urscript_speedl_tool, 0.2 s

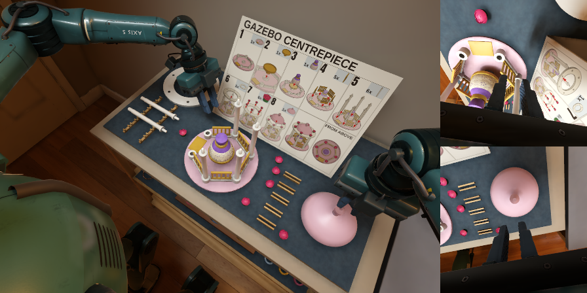R 257 467 153, 0 100 1, 82 0 -57, 17. L -26 528 464, 28 93 -25, 68 0 74, 23. Base. Camera 647, 0 85 53, 100 0 0

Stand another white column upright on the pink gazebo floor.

speedl(in_tool([0.000, 0.000, 0.000, 0.00, 0.00, 0.00]), a=5) # right
rq_move(215) # right
speedl(in_tool([0.166, -0.063, 0.004, -0.02, 1.09, -0.16]), a=5) # left
rq_move(204) # left
set_base([0.000, 0.000, 0.00])
